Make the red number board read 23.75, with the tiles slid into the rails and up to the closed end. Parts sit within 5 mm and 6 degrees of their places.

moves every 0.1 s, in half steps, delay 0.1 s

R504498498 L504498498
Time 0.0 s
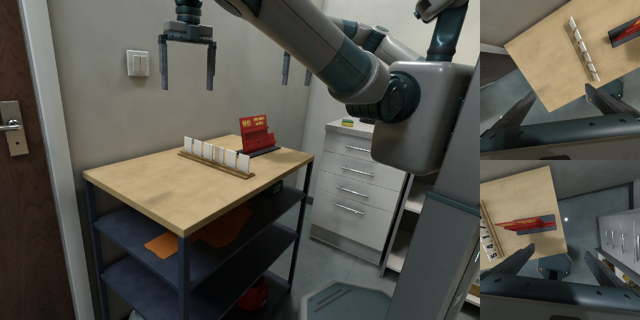C519 R563515562500600500584500554128e647461571 L461518452500600500584500554128e499464376

B500502504
B501506513
B502513526
B503519539
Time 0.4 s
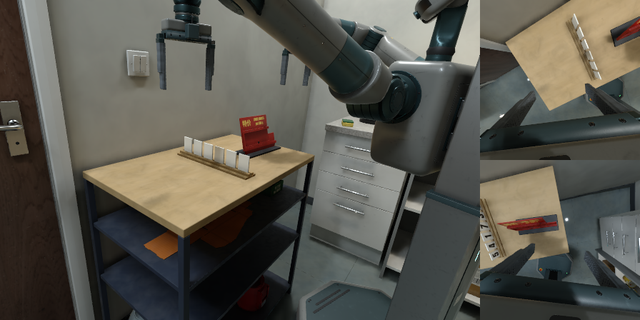C519 R559515560500600500583500556128e644461570 L460518447500600500582500557128e499464373

B504525550
L498500496 B505529560
B505532567
B504534571
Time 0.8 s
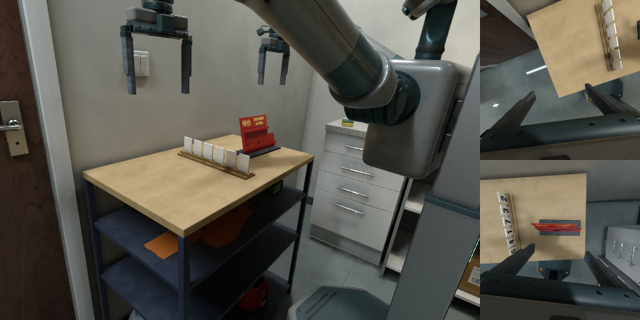C519 R528515538500600500572500569128e614461564 L450518411500600500572500569128e501464348

B504535573
B505535573
B505534570
B504532565
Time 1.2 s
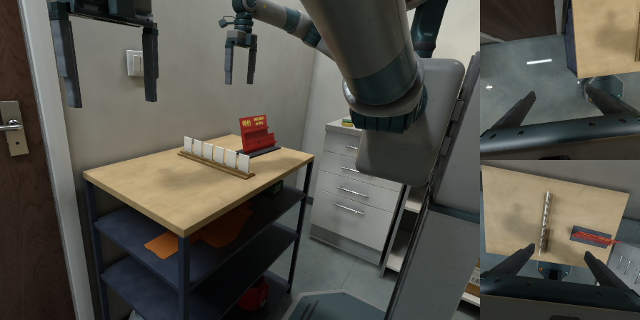C519 R495515502500600500555500584128e573461547 L447518361500600500555500584128e511464311

B503528558
B503522548
B503517537
B502511524
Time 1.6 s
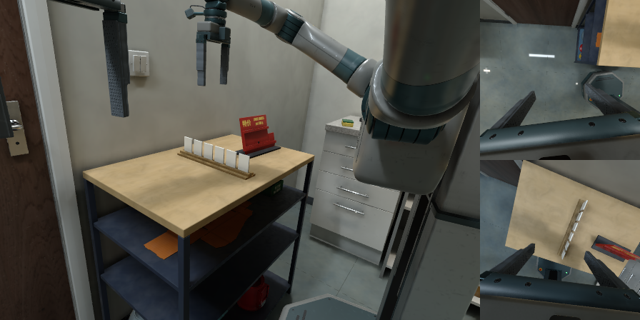C519 R476515471500600500540499591128e544461527 L452519323500600501540499592128e524464283

R502500506 B501505511
hold
hold
hold
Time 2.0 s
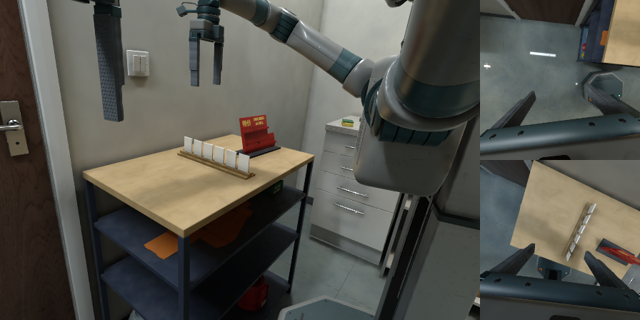C519 R473515466500600500538500593128e537461521 L454518317500600500537500593128e528464277

hold
hold
hold
hold
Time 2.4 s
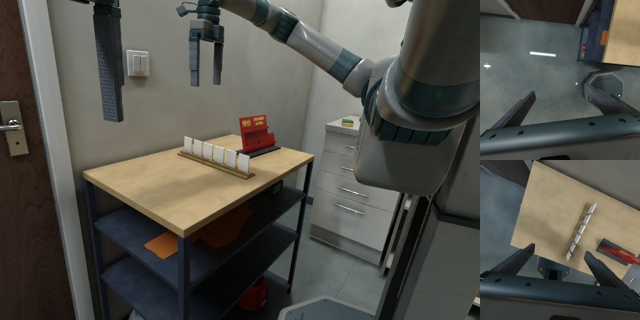C519 R473515465500600500538500593128e537461521 L454518317500600500537500593128e528464277

hold
R497510518500500500460
R489524537500502500460
R481548561500506500460
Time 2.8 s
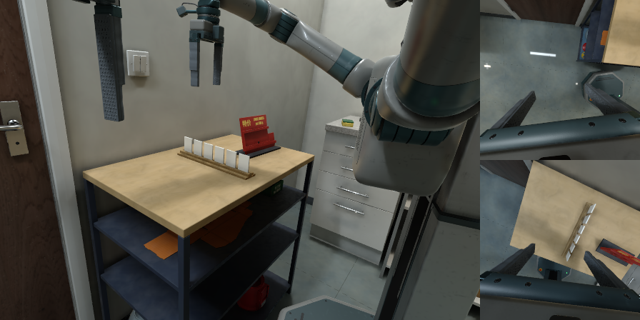C519 R473516467500600500538500593111e537461521 L454518317500600500537500593128e528464277

R475566580500510500460
R470582594500514500460
R466588602500516502471
R462592603500518502500
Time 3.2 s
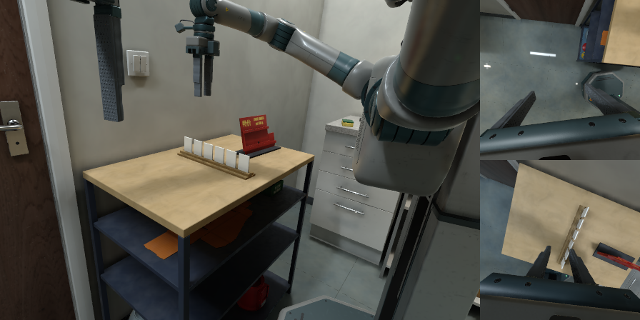C519 R468527479501600500543500590033e537468528 L454518317500600500537500593128e528464277

R455590605500518502500
R451590604500518500500e490556519
R447590604502518500500
R444588602502518502500
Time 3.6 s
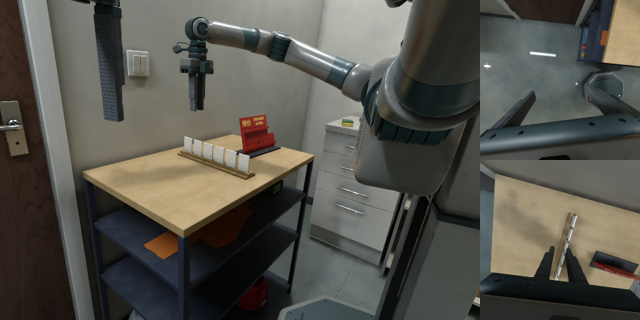C519 R460542496501600499552500586029e537478534 L454518317500600500537500593128e528464277

R444588600502516502500
R447588590502512502500
R454586576502508502500
R470574552
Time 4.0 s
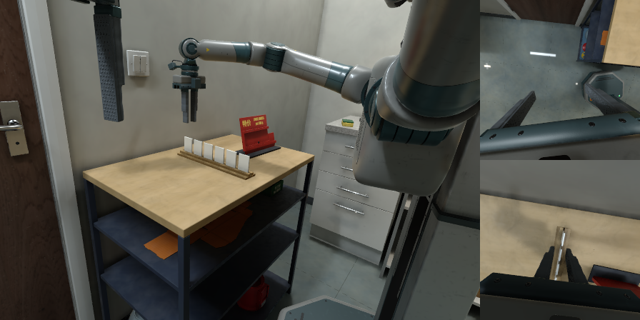C519 R451557512501600500559500581029e534487534 L454518317500600500537500593128e528464277

R483560531
R495540514
R500524504
hold
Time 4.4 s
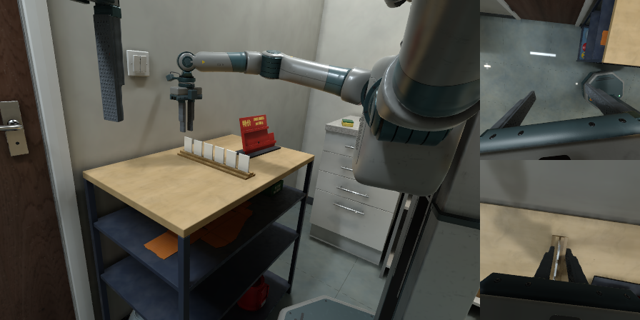C519 R447567517500600500560500580029e532495534 L454518317500600500537500593128e528464277

hold
hold
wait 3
R506498500
hold
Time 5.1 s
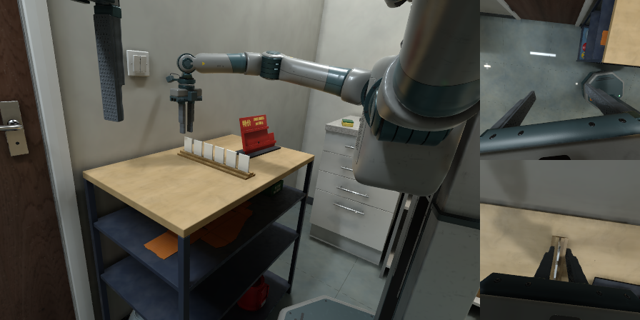C519 R447567517500600500560500580029e531496534 L454518317500600500537500593128e528464277

hold
hold
R504510500
R502526500498502500500
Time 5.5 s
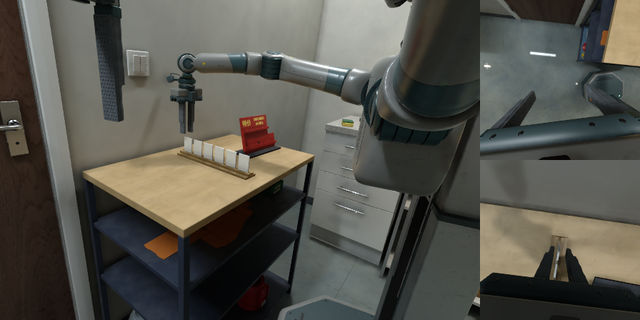C519 R448567517500600500560500580029e532495534 L454518317500600500537500593128e528464277

R502540500
R502546502
R502542500500500500500
R504534500
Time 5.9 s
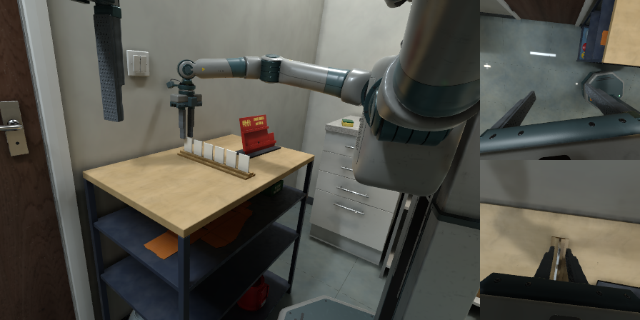C519 R447574517500600500561500580029e531499534 L454518317500600500537500593128e528464277

R504522500
hold
hold
hold
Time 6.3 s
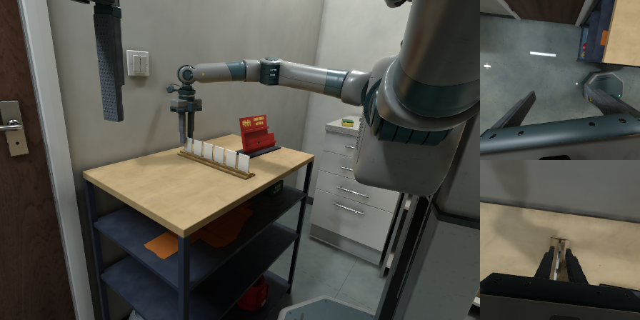C519 R448578517500600500560500580029e531501534 L454518317500600500537500593128e528464277

hold
R502498500500500500471
hold
hold
hold
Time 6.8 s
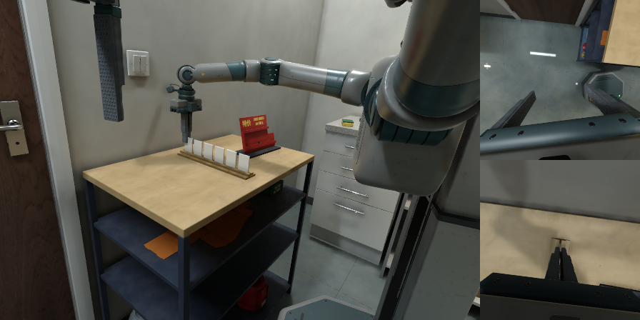C519 R447578517500600500560500580004e531501534 L454518317500600500537500593128e528464277

R504486502
R504466502
R515440509500502500500
R534416521500506500500
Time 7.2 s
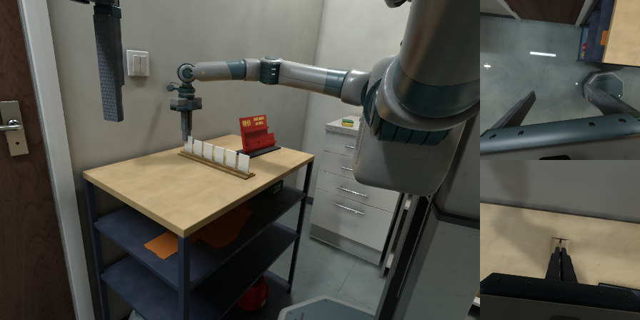C519 R447575517500600500561500580004e531500534 L454518317500600500537500593128e528464277

R563404537498516498500
R590398555496530496500e571434566
R611402569495544494500
R622406576495554492500
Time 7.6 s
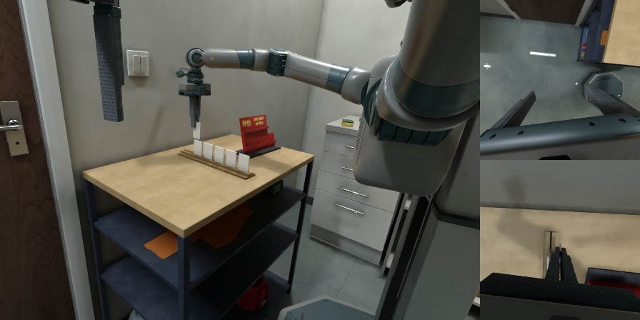C519 R457560523501600499569500573004e538492542 L454518317500600500537500593128e528464277

R628412579495560490500
R632416581495564488500
R636422581495566488500
R640426582497566486500
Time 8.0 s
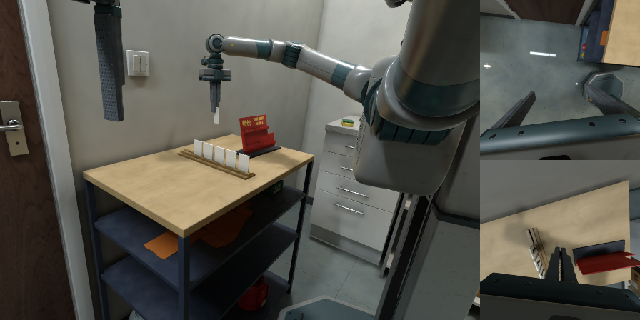C519 R477546536505600496589498546004e556483555 L454518317500600500537500593128e528464277

R642432582497566486500e616474556
R644438584499564486500e616476550
R646446582499564486500e619484546
R650456580499564484500e619492542
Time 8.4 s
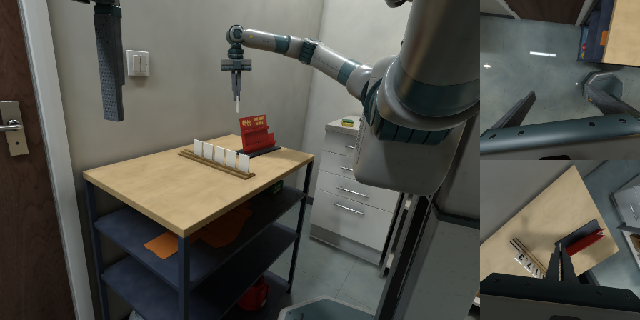C519 R500535550509599492599492511004e575478565 L454518317500600500537500593128e528464277

R654470579499566484500
R656486577501564482500
R657510571501564482500
R654540561503564482500
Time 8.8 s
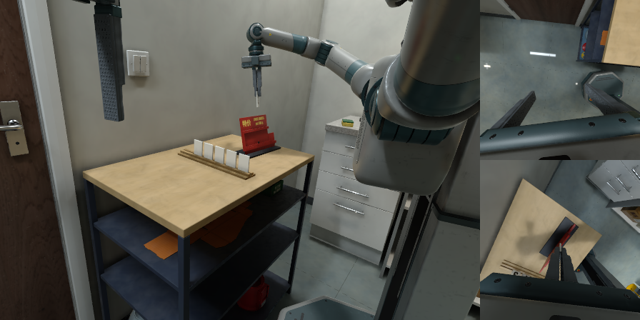C519 R524530563513598488596484475004e597478573 L454518317500600500537500593128e528464277

R641574546503562482500
R622604528503556482500e599564520
R596618510503544486500e579562514
R570620498501530490500e561554509
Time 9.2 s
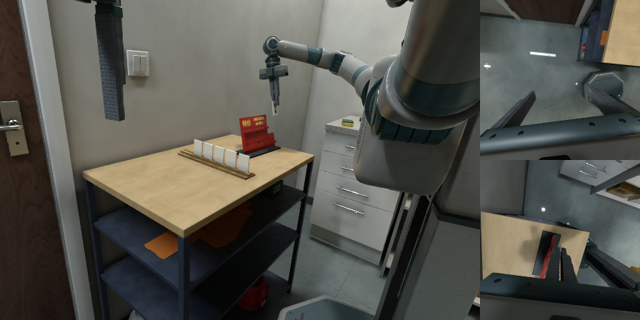C519 R546543570518597485580476445004e616487578 L454518317500600500537500593128e528464277

R547604490
R531582488500508498500
R519554489
R511534493
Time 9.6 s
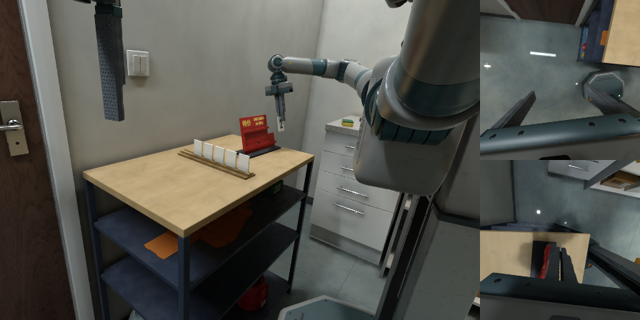C519 R554559569520597483573474437004e625495579 L454518317500600500537500593128e528464277

hold
R502508498
hold
hold
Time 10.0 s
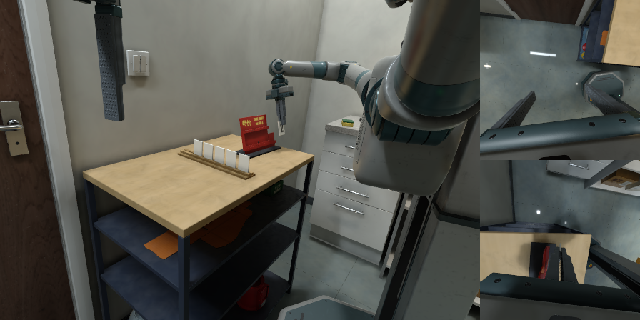C519 R554563568520597483573474437004e626497579 L454518317500600500537500593128e528464277

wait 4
R500498498
hold
hold
hold
R492510503
R479520508
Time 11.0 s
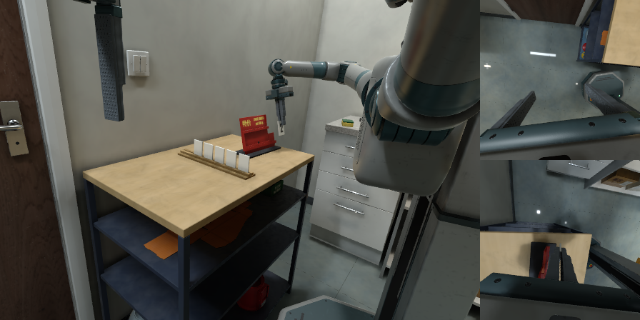C519 R554563568520597483573474437004e626497579 L454518317500600500537500593128e528464277

R469530512500498500500
R465532513
R469530512
R475524508
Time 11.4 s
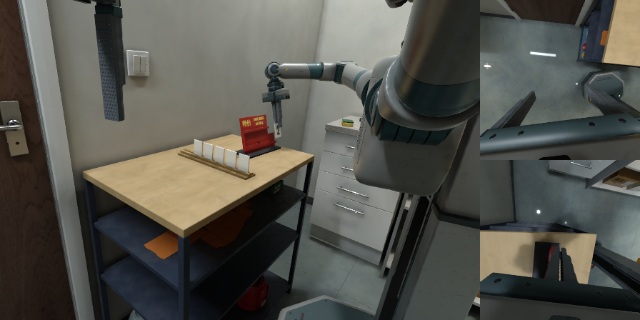C519 R550567570520596483573474437004e621497579 L454518317500600500537500593128e528464277

R480516500
R482510495
R483504487
R482500480
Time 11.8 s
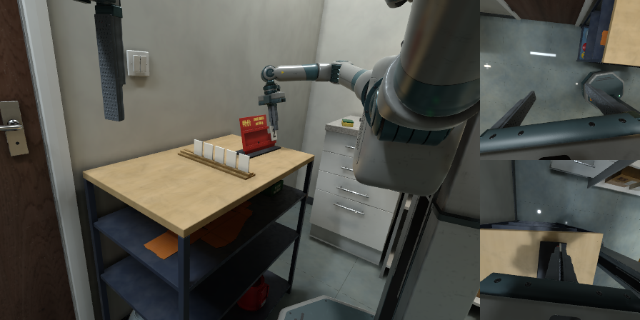C519 R546571570520597483574474437004e617497579 L454518317500600500537500593128e528464277

R480498476e474490498
R478498472e472488498
R480498472e472490498
R482498476e476488496
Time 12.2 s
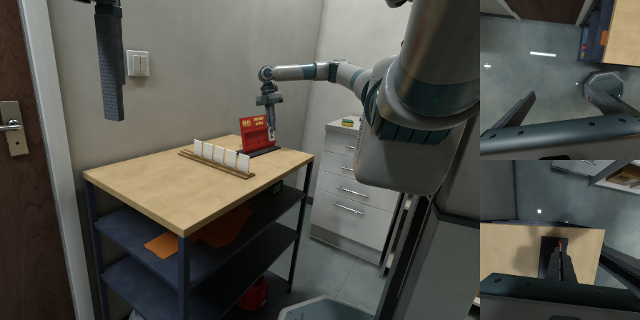C519 R542571567520597483574474437004e614496579 L454518317500600500537500593128e528464277

R489500483e482496499
Re488500499
hold
hold
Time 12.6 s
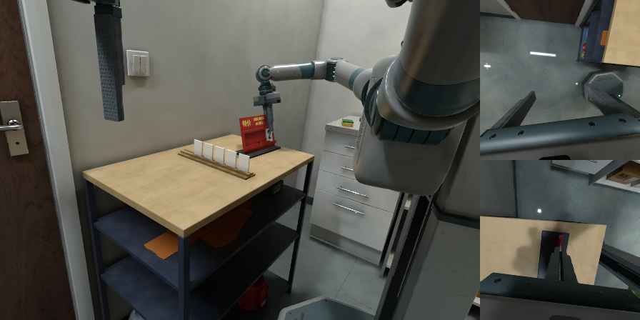C519 R540571564520597483574474437004e611495579 L454518317500600500537500593128e528464277

R502498500
hold
R502498500500500500525
hold
hold
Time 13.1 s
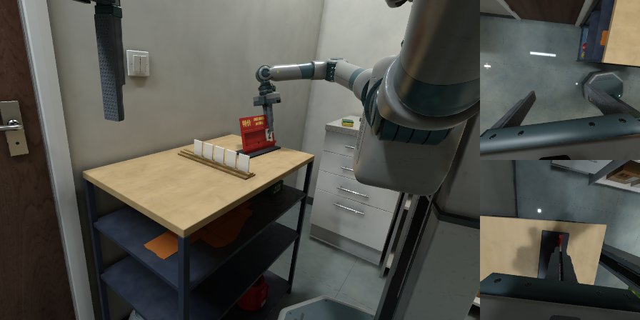C519 R540571564520597483574474437008e611495579 L454518317500600500537500593128e528464277

hold
R500488502
R499468508
R503436508
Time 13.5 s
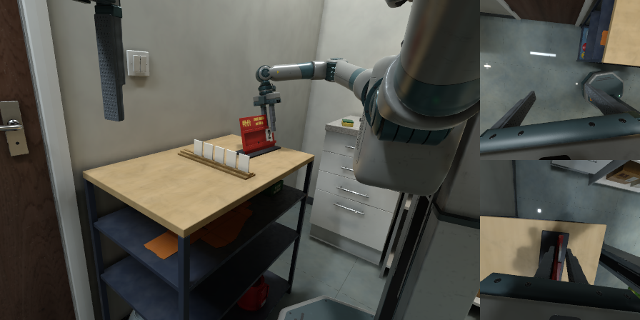C519 R540571564520597483574474437029e611495579 L454518317500600500537500593128e528464277

R514406499
R521378484e517460493
R523360464e513452491
R505356442500488504500e491440485
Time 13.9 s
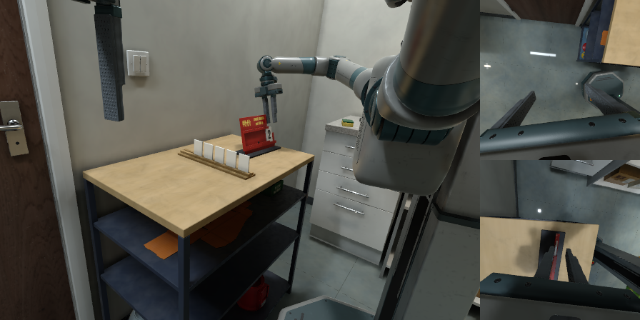C519 R541558564520597483574474437029e613491578 L454518318500600500537500593128e528464277

R474366422497472508500
R435394408497452512500
R402430402495436516500
R378468402495424518500e376454466
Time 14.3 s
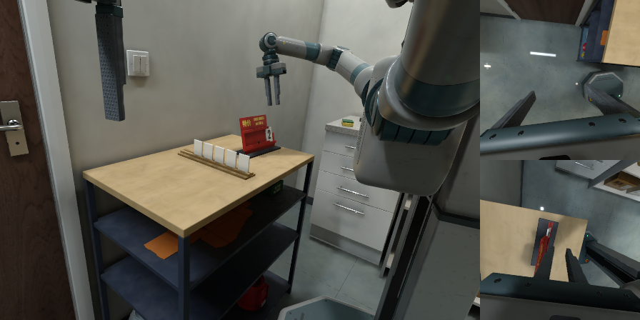C519 R538536553517597485582477447029e609482576 L454518317500600500537500593128e528464277

R363498405494420520500e367468461
R357520410496418520500e363484457
R354534414498416520500e361500453
R354546418498416520500e362512449
